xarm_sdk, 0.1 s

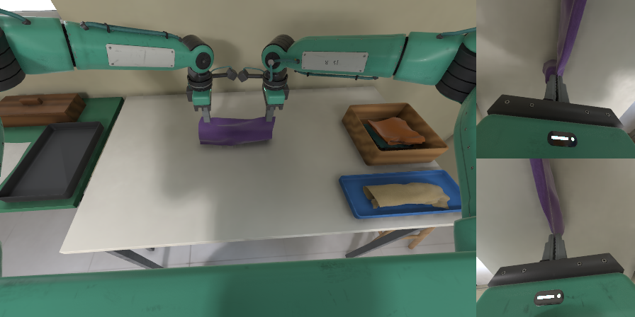R 640 -133 120, 0 0 -100, 100 1 0, 2. L 644 75 122, 0 0 -100, -100 -1 0, 2. Head -3 53. Camera 131 -4 572, 60 -3 -80, -5 -100 0
right.set_servo_cartesian([639.8, -132.7, 119.9, -179.9, -0.1, 90.5])
right.set_gripper_position(19)
left.set_servo_cartesian([644.1, 75.1, 121.9, -179.9, -0.3, -89.5])
left.set_gripper_position(19)
head.move(-2.8, 52.9)

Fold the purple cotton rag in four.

right.set_servo_cartesian([615.6, -133.1, 100.7, -179.8, -0.1, 90.4])
right.set_gripper_position(3)
left.set_servo_cartesian([620.1, 75.1, 103.1, -180.0, -0.3, -89.5])
left.set_gripper_position(10)
